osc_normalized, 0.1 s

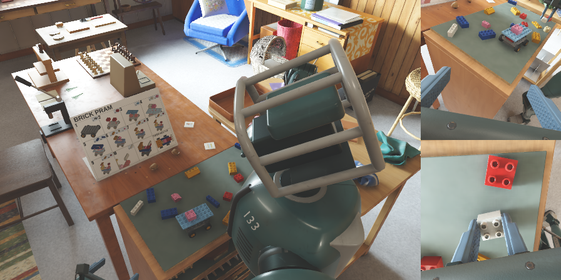R -11 -516 37, 0 0 -100, -77 63 0, 31. L 485 -21 149, -30 -84 -45, -94 34 0, 110. Base. Camera 169 450 1055, 6 -77 -64, -100 -7 -1

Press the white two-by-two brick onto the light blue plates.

[0.070, 0.052, 0.075, 0.000, 0.000, -0.013, 0.61, 0.000, 0.000, 0.000, 0.000, 0.000, 0.000, -1.00, 0.000, 0.000, 0.000]
